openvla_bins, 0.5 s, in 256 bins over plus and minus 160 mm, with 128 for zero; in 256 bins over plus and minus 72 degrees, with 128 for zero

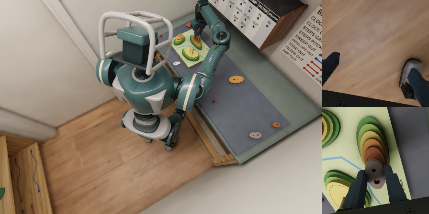R 262 -515 1121, 9 38 92, 92 -38 7, 28. L -299 -48 1602, 8 37 92, 93 31 -20, 110. Base. Camera 1773, -8 -38 -92

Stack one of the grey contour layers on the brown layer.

129 128 129 128 128 128 36 128 128 128 128 128 128 255 128 128 128
